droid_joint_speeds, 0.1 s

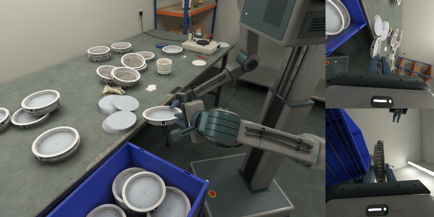R joints -17 2 78 -56 60 149, 417 -109 820, 67 73 15, 3 -23 97, 31. L joints -3 22 115 75 -80 -151, 462 172 1002, 24 -83 -51, 10 -50 86, 12. Torso joints 880. Camera 607 657 1412, -15 -79 -59, -98 19 -1

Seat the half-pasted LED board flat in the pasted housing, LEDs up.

[-0.35, 0.09, 0.19, 0.61, -0.29, -0.49, 1.00, 0.00, 0.00, 0.00, 0.00, 0.00, 0.00, 0.89, 0.000]
